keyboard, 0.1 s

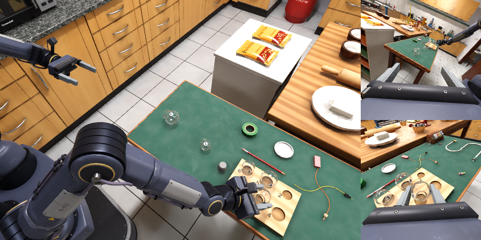R 244 707 214, 84 52 18, 21 0 -98, 49. L -402 612 673, 91 23 -36, -29 -28 -91, 110. Base. Camera 774, -2 81 59, 100 2 0

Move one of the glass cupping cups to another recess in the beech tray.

R> a1 w1 x6
